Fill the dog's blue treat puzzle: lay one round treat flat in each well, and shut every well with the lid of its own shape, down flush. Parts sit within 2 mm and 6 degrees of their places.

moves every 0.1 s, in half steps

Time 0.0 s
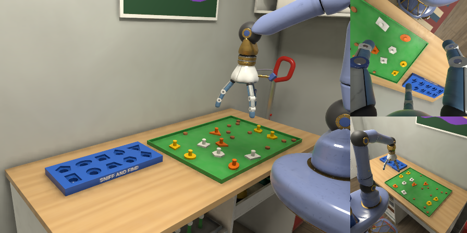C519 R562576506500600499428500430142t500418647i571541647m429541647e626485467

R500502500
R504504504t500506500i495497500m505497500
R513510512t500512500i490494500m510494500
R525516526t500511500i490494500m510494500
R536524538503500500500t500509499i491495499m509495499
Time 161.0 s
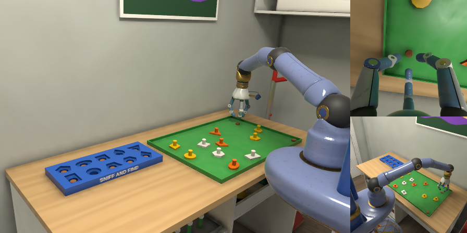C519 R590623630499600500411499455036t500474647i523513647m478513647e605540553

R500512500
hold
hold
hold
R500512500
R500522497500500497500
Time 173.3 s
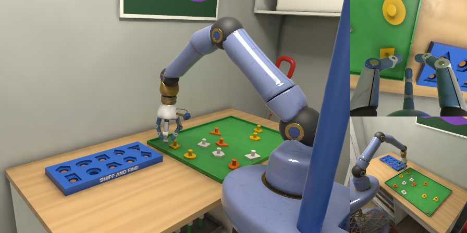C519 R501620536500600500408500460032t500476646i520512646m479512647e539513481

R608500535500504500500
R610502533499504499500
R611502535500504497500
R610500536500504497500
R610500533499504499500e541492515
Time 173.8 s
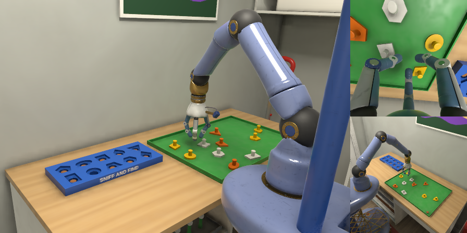C519 R527620544500600500407500463032t500476646i520512646m479512647e553508486

R608502535500504500500
R608502535500504500500
R611502535500504497500
R611502535500504497500
R608502535500504500500
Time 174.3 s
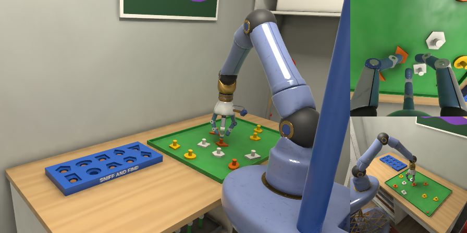C519 R559620554500600500406500467032t500476646i520512646m479512647e565507492

R610502533500504500500
R610502533501504499500
R611502535501504499500
R611502535500504500500
R610502533500504500500e544522526
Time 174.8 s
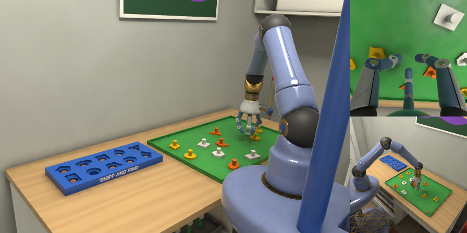C519 R588620563500600500405500470032t500476646i520512646m479512647e579511498

R608502535501504499500
R608502535501506499500
R610502533
R610502533500504500500
R608502535501504499500
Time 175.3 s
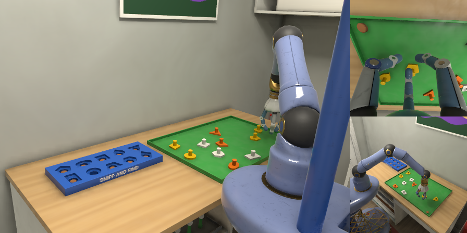C519 R618620572500600499403500474032t500476646i520512646m479512647e593520506

R607504533501504499500
R598504531501504499500
R588506527
R568510521501504499500
R550514515
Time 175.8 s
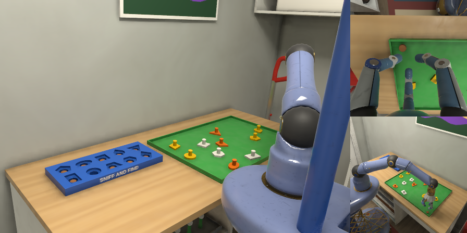C519 R642620580500600499403500477032t500476646i520512646m479512647e607534511

R528516508
R511516503
R501512501
hold
hold
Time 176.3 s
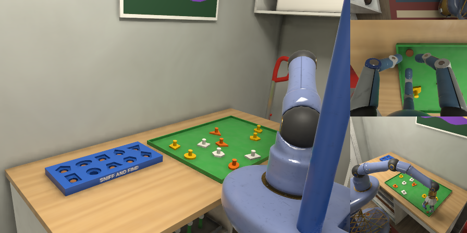C519 R646623581501600500403501478032t500476646i520512646m479512647e610538512

hold
hold
R500506500501504501500
R499512499500508503500
R499520499499510501500
R499526499500512500500
